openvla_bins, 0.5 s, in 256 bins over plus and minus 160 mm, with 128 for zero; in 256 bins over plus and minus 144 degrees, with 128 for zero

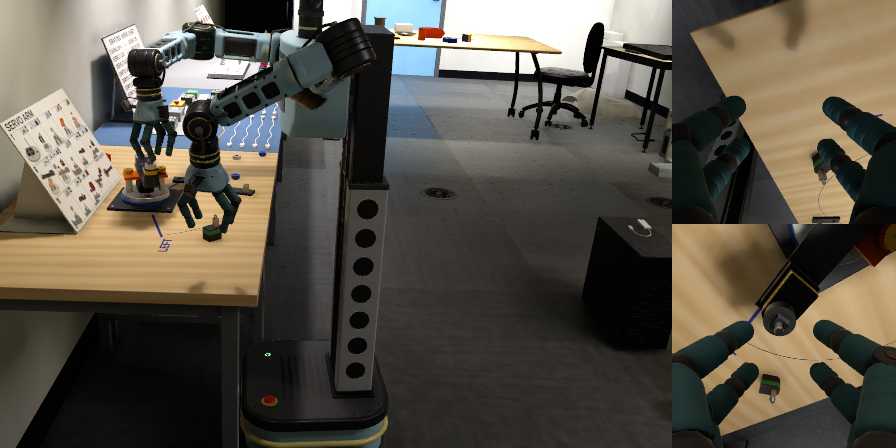R -454 -179 1730, 1 94 34, 47 -30 83, 42, tips 18 -29 131, 19 29 131, -19 29 131, -19 -28 131. L -260 -9 1432, -2 85 53, -97 -14 20, 54, tips 19 35 131, 19 -35 131, -19 -35 131, -19 35 131. Base. Camera 674, 6 -93 -37

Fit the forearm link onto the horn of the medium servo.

100 99 202 127 164 143 104 128 128 128 128 128 128 128 128 128 128 128 128 128 128 128 128 128 128 124 128 128 128 128 128 128 128 128 128 128 128 128 128 128 128
